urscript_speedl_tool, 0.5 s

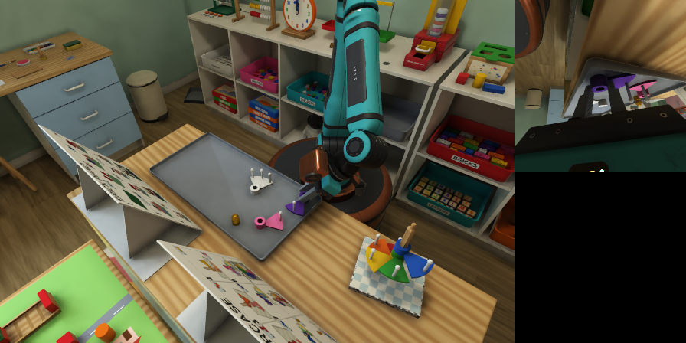R 97 661 582, -62 78 8, -13 0 -99, 26. Camera 688, -4 69 72, 100 6 0

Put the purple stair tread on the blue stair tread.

speedl(in_tool([-0.033, 0.025, -0.077, -0.24, 0.00, -0.28]), a=5)
rq_move(255)
